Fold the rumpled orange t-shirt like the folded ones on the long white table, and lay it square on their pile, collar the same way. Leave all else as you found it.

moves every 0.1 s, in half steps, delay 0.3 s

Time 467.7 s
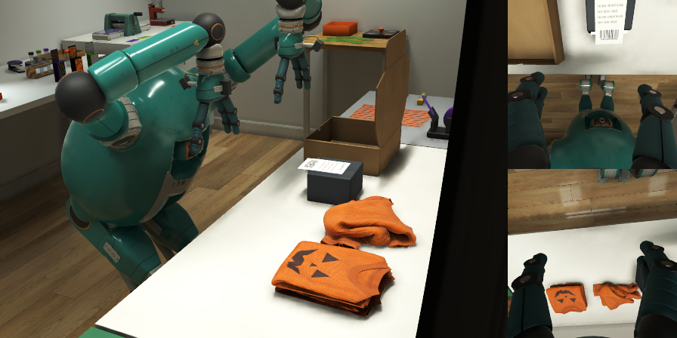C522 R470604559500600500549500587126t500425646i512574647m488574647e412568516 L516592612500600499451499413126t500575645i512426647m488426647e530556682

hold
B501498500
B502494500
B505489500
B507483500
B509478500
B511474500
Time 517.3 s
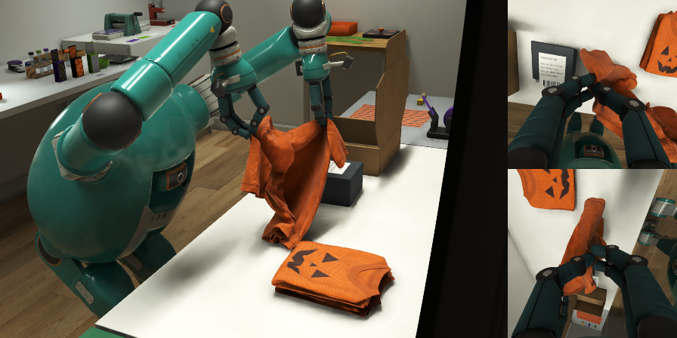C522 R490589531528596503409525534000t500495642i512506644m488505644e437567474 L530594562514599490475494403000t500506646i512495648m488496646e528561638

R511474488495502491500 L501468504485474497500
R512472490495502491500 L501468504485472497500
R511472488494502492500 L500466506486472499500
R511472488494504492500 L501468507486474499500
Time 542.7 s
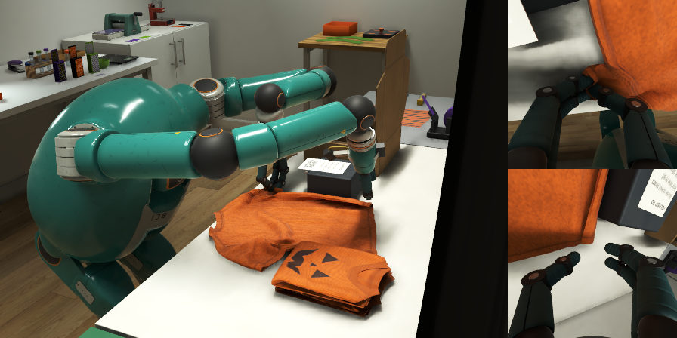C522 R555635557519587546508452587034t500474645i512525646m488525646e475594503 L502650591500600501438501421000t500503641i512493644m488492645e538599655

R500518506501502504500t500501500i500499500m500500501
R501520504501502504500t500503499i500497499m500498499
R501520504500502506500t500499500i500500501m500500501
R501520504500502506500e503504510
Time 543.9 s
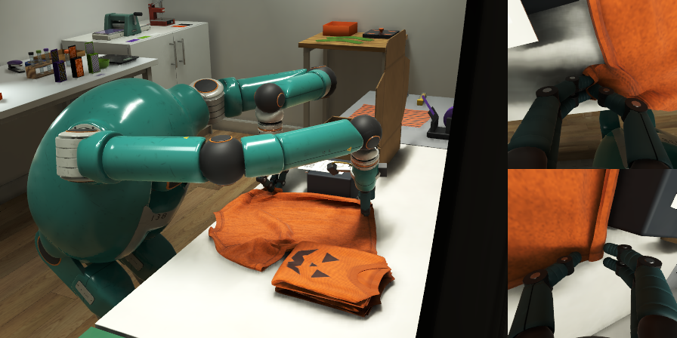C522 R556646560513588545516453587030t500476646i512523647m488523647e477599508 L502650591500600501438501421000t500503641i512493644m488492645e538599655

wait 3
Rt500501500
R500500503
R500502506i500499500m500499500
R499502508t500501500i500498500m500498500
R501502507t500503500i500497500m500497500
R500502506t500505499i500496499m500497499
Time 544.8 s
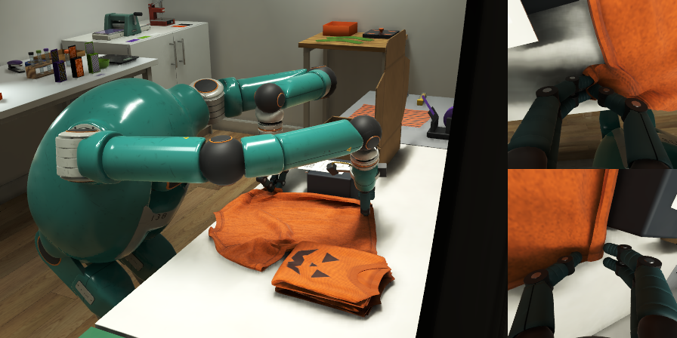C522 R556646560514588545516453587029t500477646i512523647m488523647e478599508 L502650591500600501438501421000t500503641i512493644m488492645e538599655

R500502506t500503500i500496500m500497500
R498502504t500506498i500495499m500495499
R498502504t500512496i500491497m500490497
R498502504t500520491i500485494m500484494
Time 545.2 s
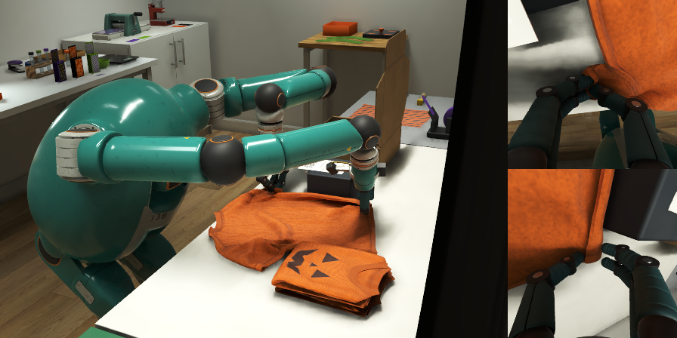C522 R555647562514588545516453587022t500481645i512519646m488519646e478599509 L502650591500600501438501421000t500503641i512493644m488492645e538599655

R500502506t500522489i500482493m500482493
R500502506t500517491i500485494m500485494
R500502503t500515492i500486494m500486494
R498502501t500516491i500485494m500484493
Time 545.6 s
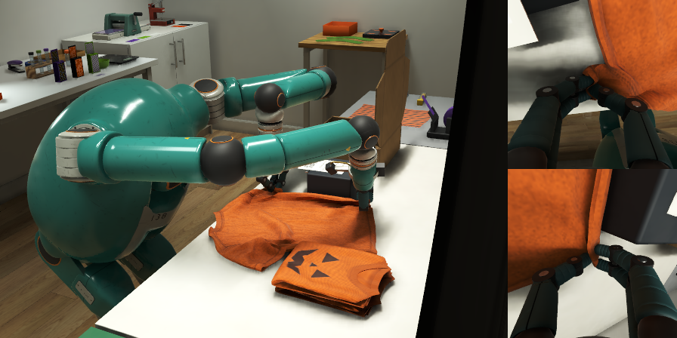C522 R555647563514588545516453587000t500495640i512508643m488508643e478599509 L502650591500600501438501421000t500503641i512493644m488492645e538599655

R499502498t500517490i500485493
R498504494t500518490i500484493m500483493
R498504494m500483492
Rt500519489i500484492
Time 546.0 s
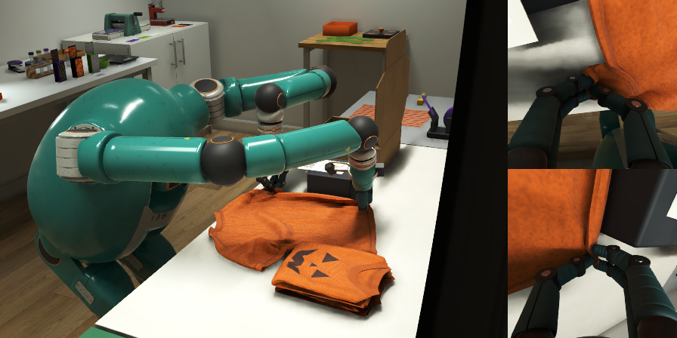C522 R555648563514588545516453587000t500495640i512507643m488507644e478600508 L502650591500600501438501421000t500503641i512493644m488492645e538599655

Ri500483491m500482491
Rt500520488
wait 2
Ri500482491
hold
Rm500481491
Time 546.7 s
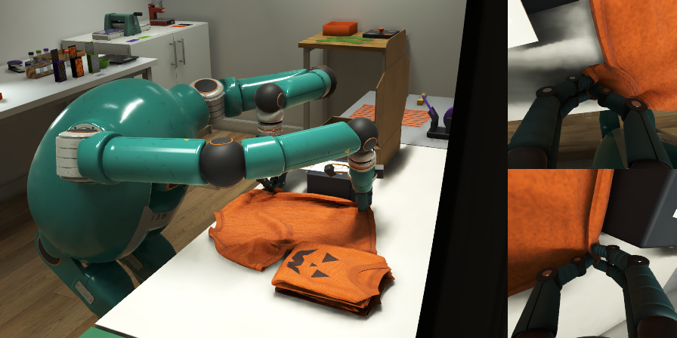C522 R555648563514588545516453587000t500496641i512507644m488507645e478600508 L502650591500600501438501421000t500503641i512493644m488492645e538599655

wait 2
R500498500 L499492498498496501500
R500496500 L499484496498492501500
R500496500 L500480494500490500500
R500496497 L499480493502490499500
R500496497 L498480491500490500500
R500494497 L498480488500490500500
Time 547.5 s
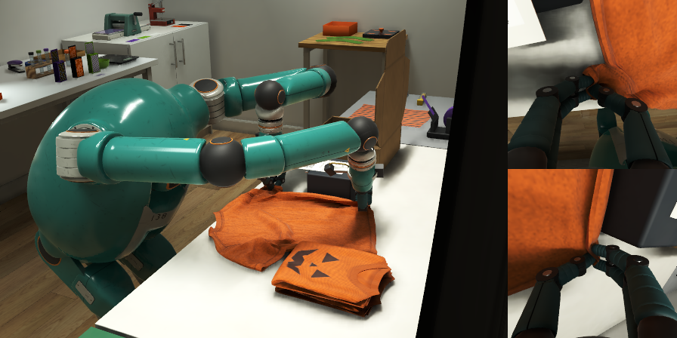C522 R555648563514588545516453587000t500496641i512507644m488507645e478600508 L502647590500600500442500419000t500503641i512493644m488492645e538598655

L500478487500490500500
R500496497 L498478486500488500500
R500496497 L497476481500484500500
R502494496 L498472479500482500500
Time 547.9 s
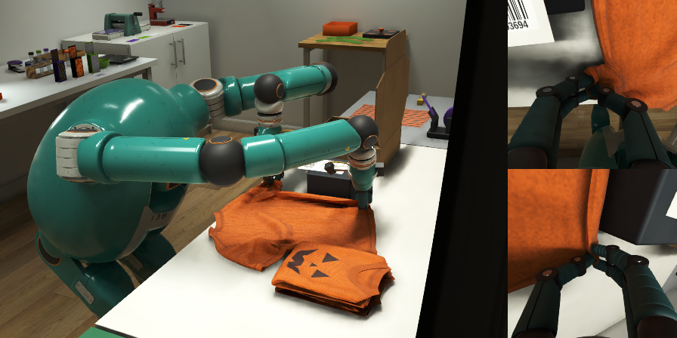C522 R555647562514588545516453587000t500496641i512507644m488507645e477599508 L501642588500600500448500414000t500503641i512493644m488492645e539595651

R500494494 L497470471500480500500
R498494494500498500500 L496468467500480500500
R498494491 L495470463500480500500
R499494490 L495474463500480500500e495478457
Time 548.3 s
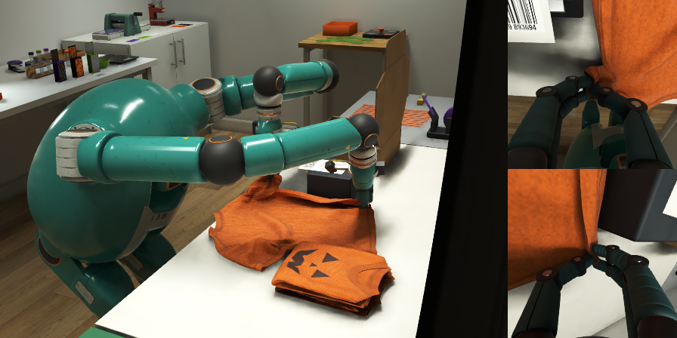C522 R555645561514588545516453587000t500496641i512507644m488507645e477599507 L501636583500600500461500408000t500503641i512494644m488492645e539592645

R499496490 L495480463500480500500e496478464
R498498491500498500500 L496486464499480498500
R498500491 L496496464497478500500
R499500490 L496504467496478501500
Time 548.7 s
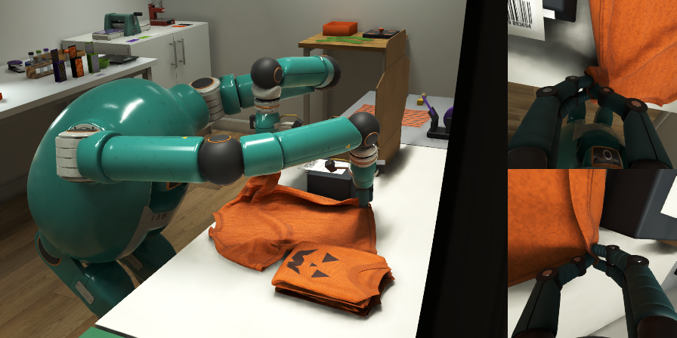C522 R554644559513588545515453587000t500496641i512507644m488507645e477598506 L500630574500600500475500403000t500503641i512494644m488492645e538588636

R499500490499500498500 L497506469494478502500
R498500491 L495510470494478502500
R498500491500498500500 L495512470493478501500
R499502490 L495514470493478501500
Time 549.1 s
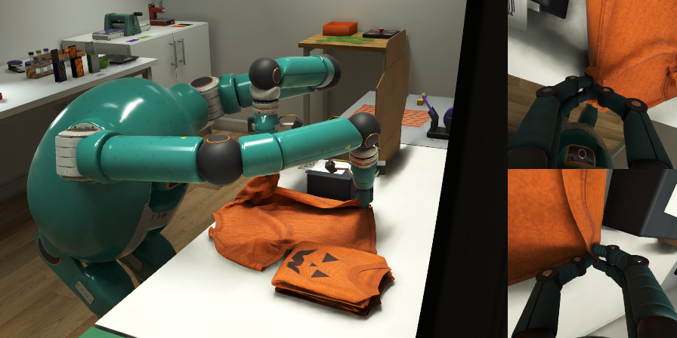C522 R554644557513588545514453587000t500496641i512507644m488507645e476598505 L499630567499600498492497400000t500503641i512494644m488493645e538587630

R499502490 L497516471494476502500
R499500490 L495516473494478502500
R498500491499498498500 L497516474496484501500
R498502491 L497518474496486501500
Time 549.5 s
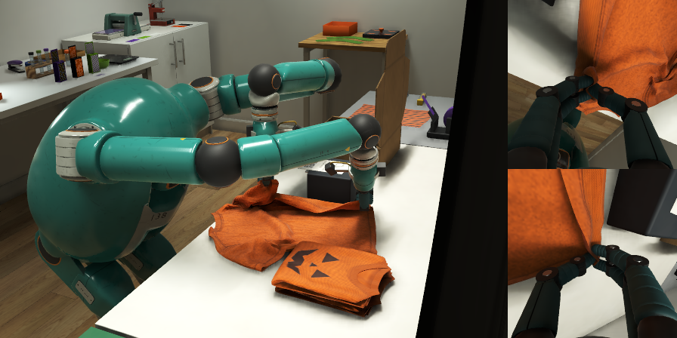C522 R554644555513588545513453587000t500496641i512507644m488507645e476598504 L498634560499600493510493401000t500503641i512494644m488493645e538589626

R499504493 L496520477496488501500
R499506493500498500500 L496522477497490503500
R499506493500496497500 L496524477497490503500
R499506493 L496524477496488501500
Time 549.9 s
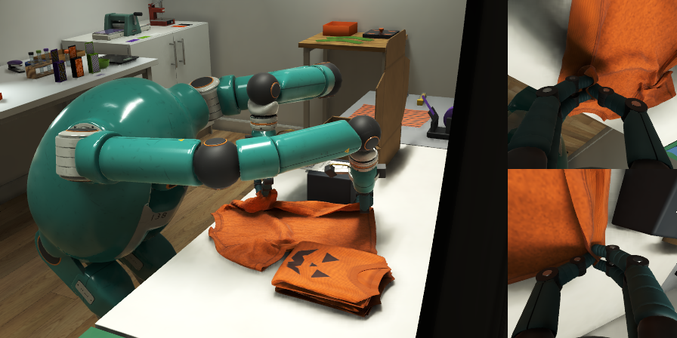C522 R554645553513588545512454588000t500496641i512507644m488507645e475599503 L497638554499599489521490403000t500503641i512494644m488493645e537591623

R498508494500498500500 L498526479496488501500
R499508496500498500500 L497526481497490503500
R500504497 L498516488498494501500
hold
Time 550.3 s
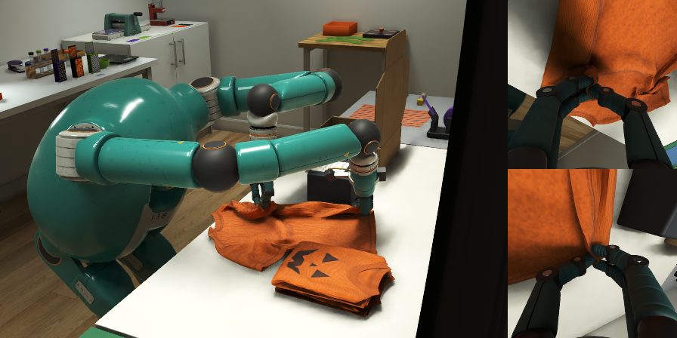C522 R553646552513588545510453588000t500496641i512507644m488507645e475600502 L496643549498599487530488405000t500503641i512494644m488493645e537594619

L500500500
hold
hold
hold
hold
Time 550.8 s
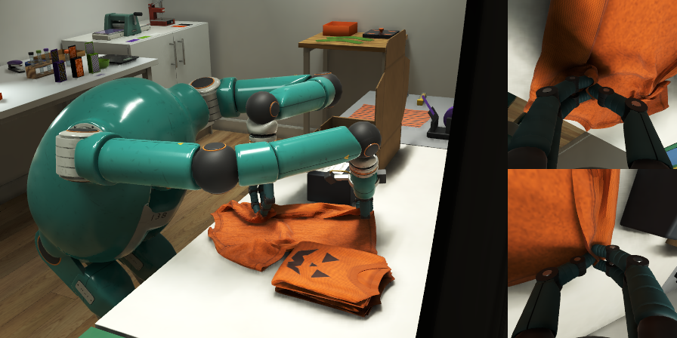C522 R553647551513588545510453588000t500496641i512507644m488507645e475600501 L496645548498599486532487406000t500503641i512494644m488493645e537596618

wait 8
R500502500 L500502500
L500506500
R500502500 L500508500
R500502500t500518489i500484492m500483491
Rt500513493i500488495m500487494 L500502500t500486492i500513494m500514493
R499500498t500510495i500490496m500490495 L500500497t500501500i500501499m500502499
R500498497t500506498i500494498m500494498 L502500496t500511504i500494502m500494502
